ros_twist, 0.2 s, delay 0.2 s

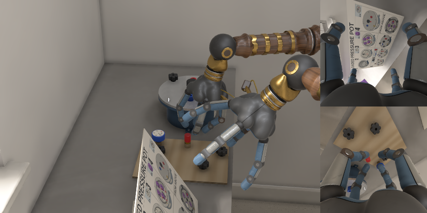R 541 -216 123, 28 1 -96, 93 -24 27, 44, tips 0 -31 179, 32 0 179, 0 32 179, -31 0 179. L 556 150 291, 64 -9 -76, -54 -76 -37, 195, tips 0 110 179, 110 0 179, 0 -110 179, -110 0 179. Base. Camera 810 1204 1078, -9 -85 -52, -99 12 -2

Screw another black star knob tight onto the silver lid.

right_twist: {linear: {x: -0.010, y: 0.139, z: -0.068}, angular: {x: -0.08, y: 0.28, z: 0.87}}
right_gripper: {position: 0.043}
right_thumb: {thumb_x: 0.000, thumb_y: 0.000, thumb_z: 0.000}
right_index: {index_x: 0.000, index_y: 0.000, index_z: 0.000}
right_middle: {middle_x: 0.000, middle_y: 0.000, middle_z: 0.000}
right_ring: {ring_x: 0.000, ring_y: 0.000, ring_z: 0.000}
left_twist: {linear: {x: -0.002, y: 0.002, z: 0.001}, angular: {x: 0.00, y: 0.00, z: 0.00}}
left_gripper: {position: 0.195}
left_thumb: {thumb_x: 0.000, thumb_y: 0.000, thumb_z: 0.000}
left_index: {index_x: 0.000, index_y: 0.000, index_z: 0.000}
left_middle: {middle_x: 0.000, middle_y: 0.000, middle_z: 0.000}
left_ring: {ring_x: 0.000, ring_y: 0.000, ring_z: 0.000}
cmd_vel: {linear: {x: 0.000, y: 0.000}, angular: {z: 0.00}}
